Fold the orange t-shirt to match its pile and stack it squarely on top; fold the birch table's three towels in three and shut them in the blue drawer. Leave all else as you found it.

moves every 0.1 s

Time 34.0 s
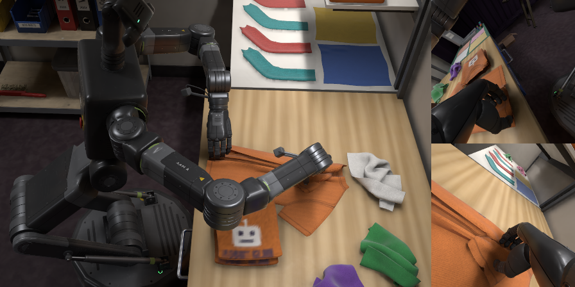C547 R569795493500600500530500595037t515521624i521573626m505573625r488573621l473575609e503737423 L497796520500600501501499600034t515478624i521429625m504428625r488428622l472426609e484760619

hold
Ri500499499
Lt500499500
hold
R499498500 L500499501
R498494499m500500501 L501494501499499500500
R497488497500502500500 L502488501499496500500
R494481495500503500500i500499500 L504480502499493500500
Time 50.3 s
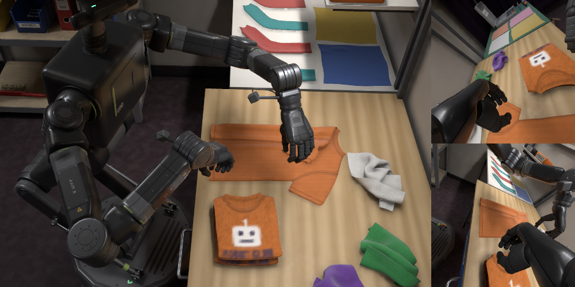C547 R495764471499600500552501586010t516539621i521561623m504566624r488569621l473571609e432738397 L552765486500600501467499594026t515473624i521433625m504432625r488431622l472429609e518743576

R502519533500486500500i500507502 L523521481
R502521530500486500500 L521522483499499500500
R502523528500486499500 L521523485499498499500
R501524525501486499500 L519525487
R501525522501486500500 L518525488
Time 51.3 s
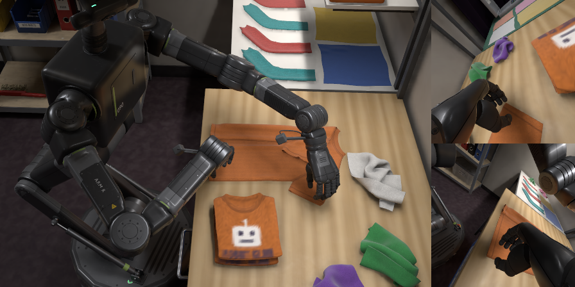C547 R497790493500600500512500599028t515526624i521568625m504568625r488569621l473571609e447752412 L572791472499600500464500593028t515475625i521432625m504432625r488431622l472429609e513745554

R500518506500497500500 L504514498500500499500
R500509503 L502507500
R500503502500499499500
hold
hold
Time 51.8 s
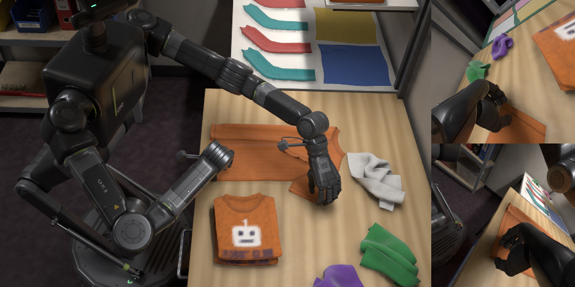C547 R498795495500600500509500600028t515526624i521568625m504568625r488569621l473571609e447755413 L573795472500600500464500593028t515475625i521432625m504432625r488431622l472429609e512745551

hold
R499499500
R499499501
R499501504 L500501505
R500503507 L501503508
R500506506 L500505508
R500506504 L499505504
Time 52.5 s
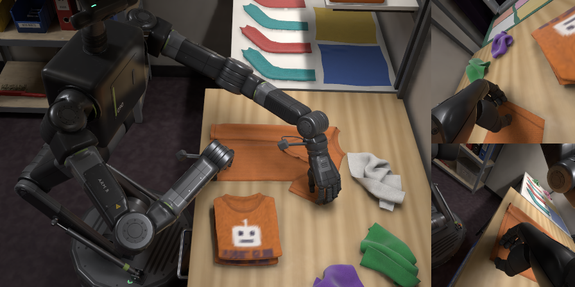C547 R498797497500600500509500600027t515526624i521567625m504568625r488569621l473571609e448756414 L573797474500600500464500593028t515475624i521432625m504432625r488431622l472429609e512747552

R499506502 L499506502
R499506501 L499506501
R500505500i500502501
R500504500i500503501 Li500500501
R500503500t501500500m500502501 L500504501
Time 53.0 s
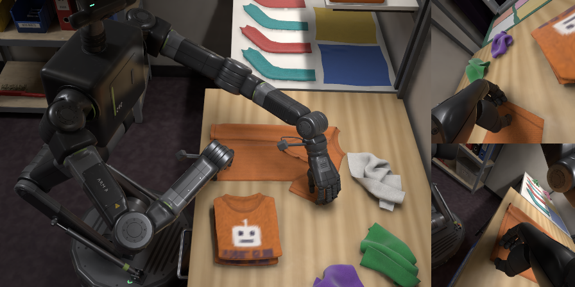C547 R498797497501600500509500600027t514525624i521566625m504567625r488569621l473571609e448756415 L573797474501600499464501593028t515475624i521432625m504432625r488431622l472429609e512747552

Li500499501
R499502500i501504500 L499504502
hold
Rt501500501i500505501
Ri500504501m500503502 Li500498500
hold
Rt501500500 Li500497500
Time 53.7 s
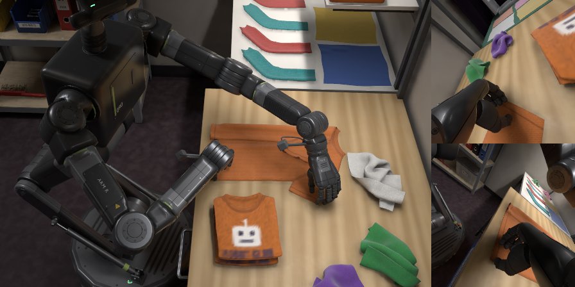C547 R498797497501600500509500600028t515526625i521569625m504568625r488569621l473571609e448756415 L573797474500600499464501593028t515475624i521432625m504432625r488431622l472429609e512747552

Ri500502501 L499503502
Lt501499499
Rt501500500 Lt501499500i501498501
Rt500503500i500498500m500499500r500498500l500498500 Lt500497500i500500501m500502500r500502500l500502500
R500502501t500506500i500494500m500495500r500496500l500495500 L499503502t500496500i500504500m500504500r500505500l500505500
R500502502i500494500m500495500r500496500l500495500 L498503503t500496500i500505500m500504500
R499502502t500505500i500493500m500495500r500496500l500495500 L498503504t500496500i500506500m500505500r500505500l500505500
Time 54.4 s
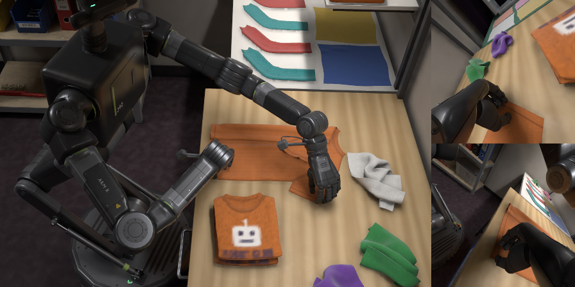C547 R498797498501600501509499600018t515531625i521564626m504563625r488565621l472566609e448756415 L573797474500600499464501593021t515471624i521435626m504436625r488435622l472434609e512747553

R499502502t500505500i500493500m500495500r500496500l500495500 L498503505t500496500i500505500m500505500r500505500l500505500
R499503502t500505500i500493500m500495500r500496500l500495500 L498503505t500496500i500506500m500505500r500505500l500505500
R499503502t500505500i500493500m500495500r500496500l500494500 L498504505t500496500i500506500m500505500r500505500l500505500
R499502502t500506500i500492499m500495500r500496500l500494500 L498504504t500496500i500506500m500505500r500505500l500505500
R499503502t499506500i500492499m500495500r500496500l500494500 L498504505t500496500i500507499m500505500r500505500l500505500
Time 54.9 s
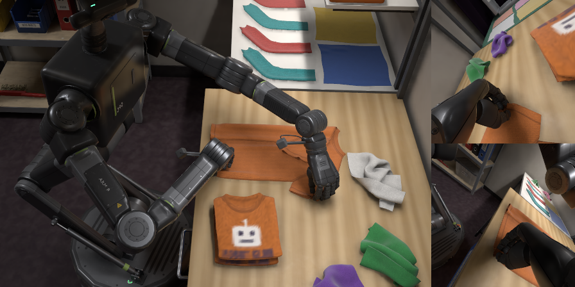C547 R498797499501600501509499600002t515538625i521554626m504556625r488559621l472558609e449756416 L573797475501600499464501593007t515466624i521443626m504443625r488443622l472442609e513748555

R500503502t500506500i500493499m500495500r500495500l500494500 L497504505t500496500i500507499m500505500r500505500l500505500
R500502502t500508499i500494499m500495500r500495500l500494500 Lt500496500i500506500m500505500r500505500l501505500
Rt500503499m500494500r500495500l501494500 L498503504t500496500i500504500m500505500r500505500l501505500
Ri500495498m500494499r500495500 L499504503t500495500i500505499m500505500r500505500l500505500
Rt501520493i499489496m500496497r500493500 Lt500494500m500505500r500505500l500504500
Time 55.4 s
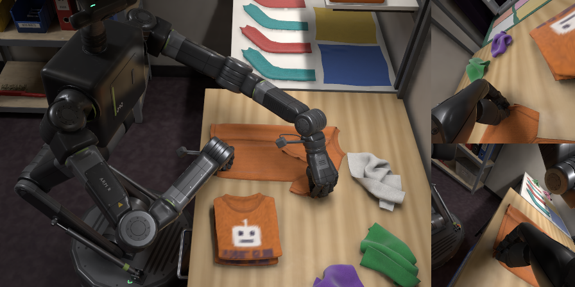C547 R498797500501600500509500600000t515537626i522551626m504550626r488551622l473549610e450756416 L573797476501600499464501593000t515462625i521448626m504450626r487451622l472449609e513749556

R499502500t504537483i498482492m501492495r500495500 L499504502i500503499m500502499
Rt506549470i496474486m501489492 Lt502481493i498512495m501506497
L499504503t504465482i497521490m501510494
R500502500m500488493 Lt507453471i496528485m501514492
Lt507454471
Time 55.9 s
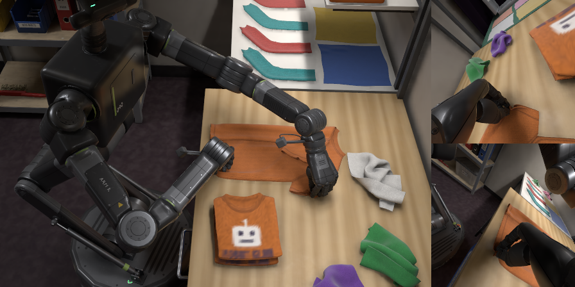C547 R498797500500600500509500600000t514542624i522551626m504551625r488547622l473549610e450757416 L572797476500600499464501593000t515459625i522449626m504452625r488453622l472451609e513749556

L499503502
Rt508543473
hold
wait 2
R499500500499500500500 L499498502
R499498501498500501500 L499493504499501500500
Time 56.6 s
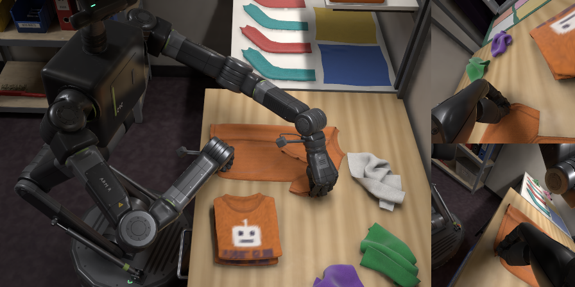C547 R498797500500600500509500600000t513544624i522550626m501551625r488547622l473549610e450756416 L573797477500600500464501593000t515459624i522449626m505452625r488453622l472451609e513749557

R499496502497500501500 L499485506498502500500
R499493503497500500500 L499479508497503500500
R499491504496499500500 L499476511497503500500
R499490504496499500500 L499476513496503501500
R500492505496499500500 L500479515496504501500
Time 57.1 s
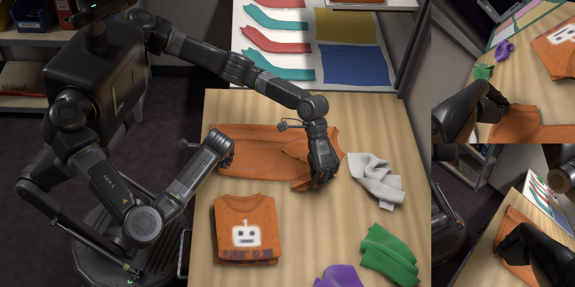C547 R498793501500600494508506599000t513544624i522550626m501551625r488547622l473549610e453754418 L572787481500600494469506595000t515459624i522449626m505452625r488454622l472451609e515748563

R500493505496499500500 L500481517496504500500
R499493507496500500500 L500483519496505500500
R499494507496500501500 L500484521496505500500
R499494509496499500500 L501486524496505500500
R499495509496499500500 L501488526497505500500
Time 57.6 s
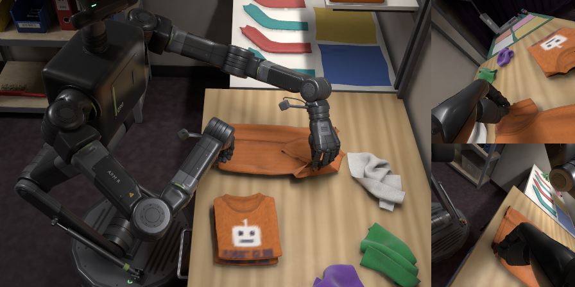C547 R498791504499599487506513599000t513545624i522550626m501551625r488547622l473549610e458751421 L573779491499599487477512597000t515458624i523448626m505452625r488454622l472451609e516748573

R499496509497499500500 L501490527497505500500
R500496508497500500500 L501491524497504499500
R499497507 L500494519498503500500
R499498505498500500500 L500496514498503500500
R499499502 L500498508
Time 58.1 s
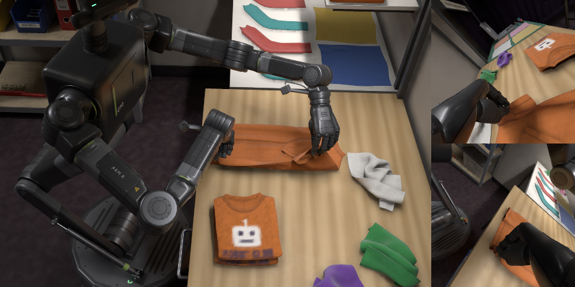C547 R498790507499598482506518598000t513545624i522550626m501551625r488547622l473549610e462750425 L574776501499599483483517597000t515458624i523448626m505452625r488454622l472451609e515749581

L499499503
R499499500
hold
hold
Lt507457473
hold
R498500499 L499498498
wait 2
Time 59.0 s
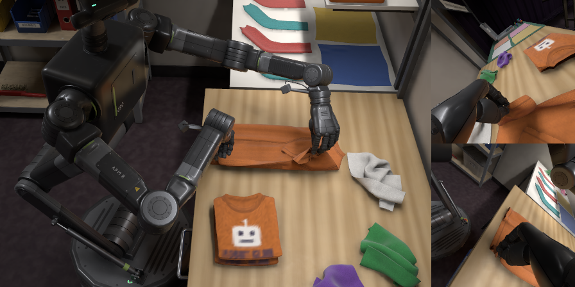C547 R498790507499598482506518598000t513545624i522550626m501551625r488547622l473549610e462750425 L574776501499599483483517597000t515458624i523448626m505452625r488454622l472451609e515749581

hold
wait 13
R499499501499499500500 L499499505
R499499503498499500500 L499500510499501500500
R499499506496499500500 L500500516498502499500
R499500507495500500500 L500501520498503499500
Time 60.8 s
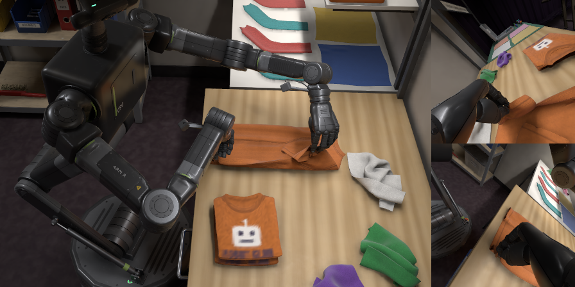C547 R498790508499598480505520598000t513545624i522550626m501551625r488547622l473549610e464749427 L574777505499598482484518597000t515458624i523449626m505452625r488454622l472451609e515750584

R499500508494500500500 L500502523497504499500
R499501509493499500500 L500505525497504499500
R499501509493499500500 L500506524497504499500e497503516
R499501508493499500500 L501507523497504499500
R498501507493499500500 L501509521497503500500
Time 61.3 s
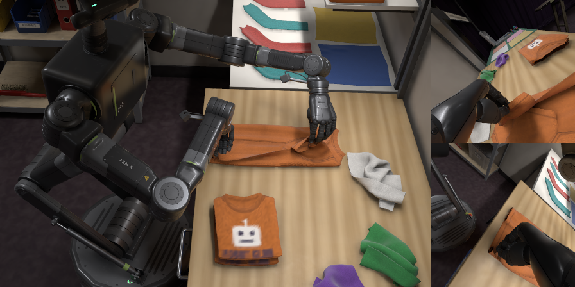C547 R498791512499595468504532595000t513545624i522550626m501551625r488547622l473549610e469747434 L575780517499597477491523597000t515458624i523449626m505452625r488454622l472451609e513752592

R499501507494499500500 L500510520498503500500
R499503507495500500500 L500513519499502499500
R499504507495500500500 L500515518499502499500
R499504506495500500500 L500517516498502500500
R499504505496500500500 L499516513
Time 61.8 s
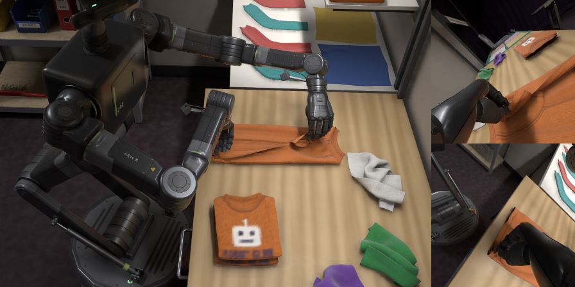C547 R498792515499591459503541591000t513545624i522550626m501551625r488547622l473549610e473745441 L575787526499596474495526596000t515458624i523449626m505452625r488454622l472451609e510756596

R498504503497500500500 L499513509499501500500
R498502502498500500500 L499510506
L499505503
R499500500
L499498500500500499500
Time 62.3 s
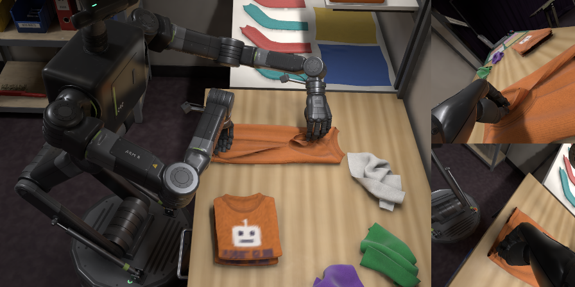C547 R498794517498590456503544590000t513545624i522550626m501551625r488547622l473549610e474745443 L576792529498596473496527596000t515458624i523449626m505452625r488454622l472451609e509757597

hold
hold
hold
L499499499
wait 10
R499498499502500500500t507537477i497477488m504490494r500502500l499502500 L498499499501500500500t506462477i496524488m500510494r500497500l499498500
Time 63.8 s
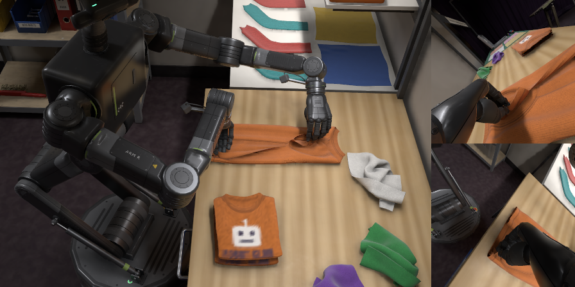C547 R498794517498590457503543590000t513545624i522551626m501552625r488547622l473549610e474746443 L576792529499596473496527596000t515458624i523449626m505452625r488453622l472451609e509757597

R499498499504500500500t504516491i498493496m503500498r500509501l498510501 L498498499503500500500t503484491i498507496m499497498r500492500l498492501
R498498499507500500500t502488500i499513501m501513500r499519501l497519501 L499498498504500500500t501511499i499488499m499484500r499482501l499481501
R498498498510500499500t501478501i500518500m500516500r500520500l500520500 L499498497506499500500t501521501i499482500m500479501r500481500l500479500
R499498497512500499500t503475502i500521500m500515500l501512499 L499498496507499499500t501524502i499480499m501479501r501487500l501488499
R499498497513500499500t501485501i500511499m501508500r501507499l501507499 L498497496508499499500t500514501i499488500m500489500r501491499l501492499
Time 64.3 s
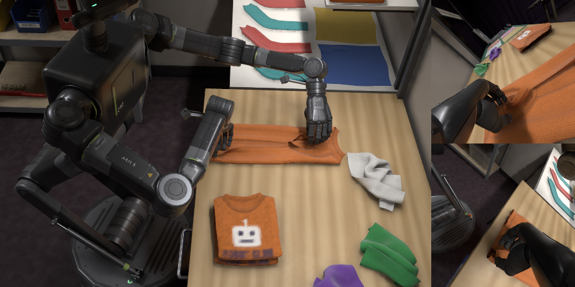C547 R498793517499596471503529596032t515524624i521571626m504570625r487569622l471570610e470749437 L576792528500598482496518598033t515477624i521429625m504429625r488433622l472430609e510756596

R499498497513500500500t500496500i500503499m500502500l501503499 L498498496508499499500t500504500i500497500m500497500
R499498498513500500500i500498499r500501500 L498498496508499500500l501497500
R499498498512501499500 L498498496507499500500
R499498498511501499500i500499500 L499498497506499500500
R499499498509500499500 L499498497505500499500
